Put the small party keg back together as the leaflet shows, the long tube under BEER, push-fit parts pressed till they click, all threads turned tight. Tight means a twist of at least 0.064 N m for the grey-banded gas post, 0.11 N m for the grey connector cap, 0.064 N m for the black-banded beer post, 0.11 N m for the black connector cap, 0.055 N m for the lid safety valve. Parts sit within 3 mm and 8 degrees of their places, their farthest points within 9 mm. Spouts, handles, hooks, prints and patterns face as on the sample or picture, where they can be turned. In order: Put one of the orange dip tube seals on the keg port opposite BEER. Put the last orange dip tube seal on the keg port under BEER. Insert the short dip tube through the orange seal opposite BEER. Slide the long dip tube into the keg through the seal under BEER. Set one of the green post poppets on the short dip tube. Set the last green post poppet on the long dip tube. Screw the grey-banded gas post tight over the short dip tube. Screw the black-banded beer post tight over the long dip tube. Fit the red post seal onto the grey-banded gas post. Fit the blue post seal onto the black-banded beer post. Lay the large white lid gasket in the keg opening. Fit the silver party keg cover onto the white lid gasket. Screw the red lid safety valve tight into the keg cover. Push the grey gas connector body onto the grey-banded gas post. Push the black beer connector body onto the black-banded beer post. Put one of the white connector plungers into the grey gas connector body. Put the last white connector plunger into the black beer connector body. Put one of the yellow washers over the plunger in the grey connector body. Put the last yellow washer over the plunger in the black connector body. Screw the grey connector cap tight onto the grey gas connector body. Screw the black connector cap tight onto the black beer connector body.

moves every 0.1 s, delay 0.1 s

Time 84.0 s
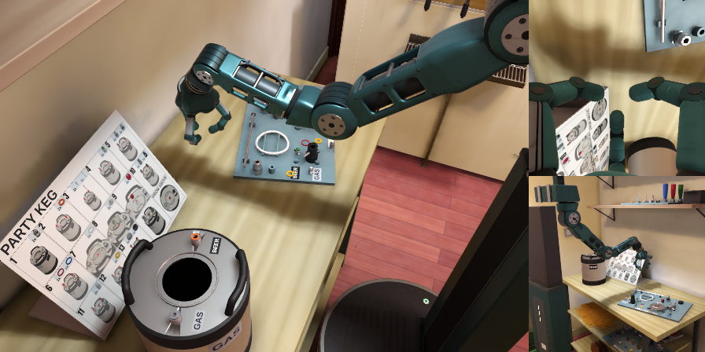C547 R463689465500600499566500425033t500475637i521512637m479512637e536640427

R531522553501512500500
R534522551500512500500
R535522550500512500500
R535521545501511500500
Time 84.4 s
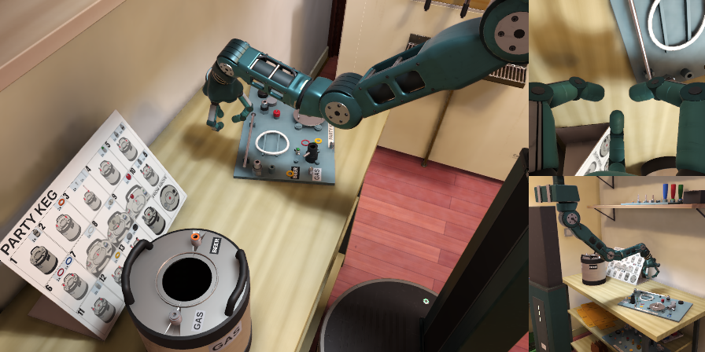C547 R477699487500600499553500415033t500475637i521512637m479512637e541641436

R532520539501510500500
R524520527501507500500
R515520517500504500500
R507513507500502500500
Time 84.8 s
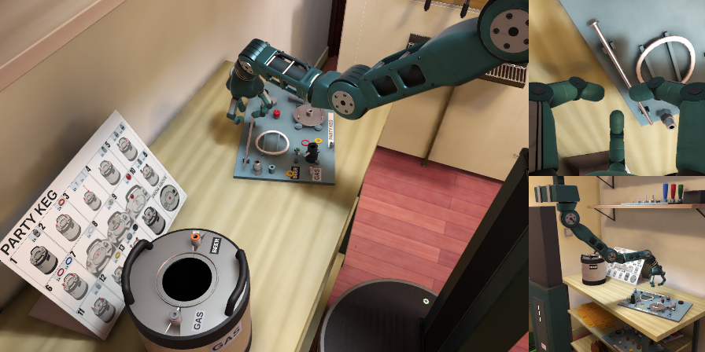C547 R487707499500600500543500410033t500475637i521512637m479512637e545641442

hold
hold
hold
hold
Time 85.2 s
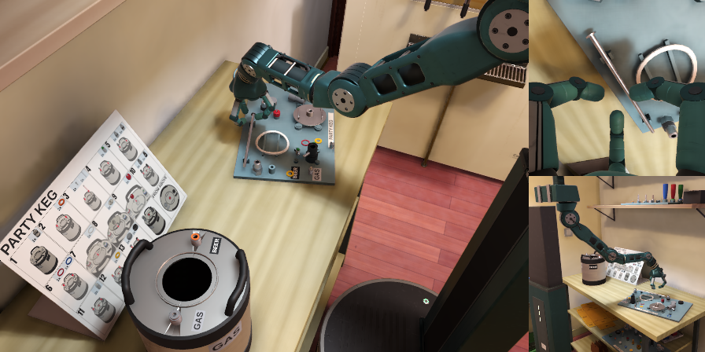C547 R487708500500600500543500410033t500475637i521512637m479512637e545640442

hold
R499500500
hold
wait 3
R500503500e500503500
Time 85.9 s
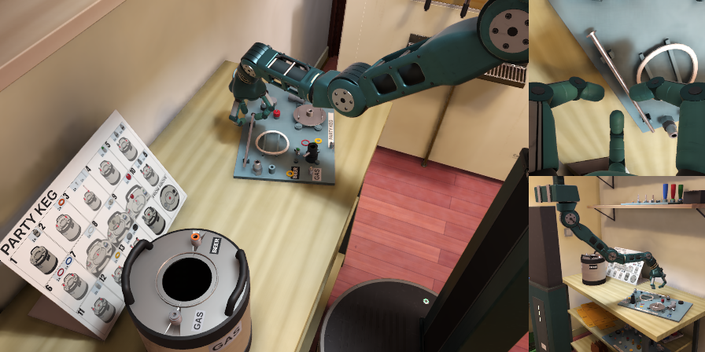C547 R487708500500600500543500410033t500475637i521512637m479512637e545640442

R500507500e500508500
R500508500e500509500
R500505500
R500501500
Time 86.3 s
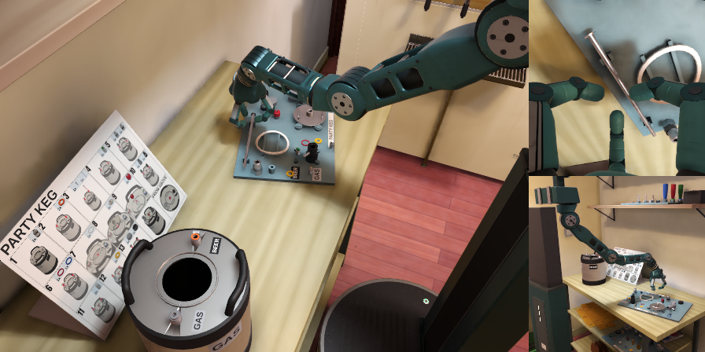C547 R487711500500600500543500410033t500475637i521512637m479512637e545643442

hold
hold
hold
R500508500
R500515500
